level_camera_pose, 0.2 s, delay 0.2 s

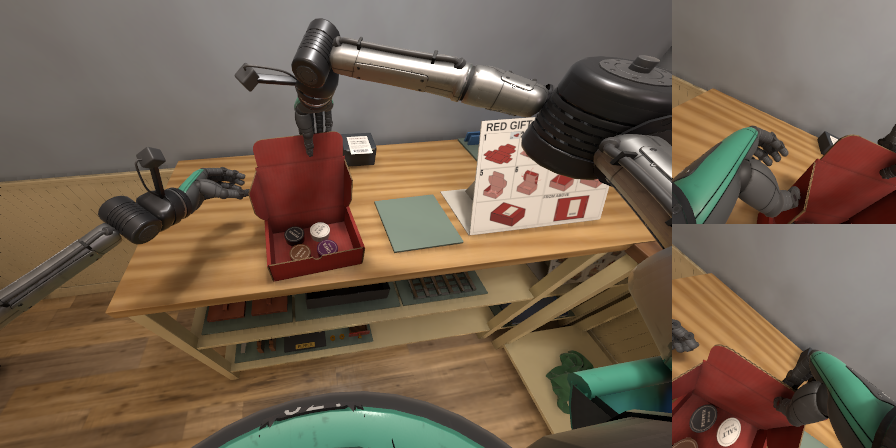R -59 297 490, 2 100 -4, -20 4 98, 0, tips 15 38 124, 22 49 125, 5 51 124, -12 51 122, -28 53 109. L -212 361 439, 79 44 43, 50 -5 -87, 46, tips 15 -18 124, 21 -80 125, 4 -79 125, -13 -79 121, -28 -82 109. Base. Head -9 47. Camera 546, 0 75 67, 100 0 0
R485574373502600496480504598000t500500500i500500500m500500500r500500500l500500500 L447590360579544543550495413046t500500500i500500500m500500500r500500500l500500500 B500500500 E500500

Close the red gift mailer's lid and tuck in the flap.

R485576373502600496480505598000t504531485i497483492m500495498r500495497l501499500 L458590363579544543549495413048t500503501i500503500m500503500r500503500l500502500
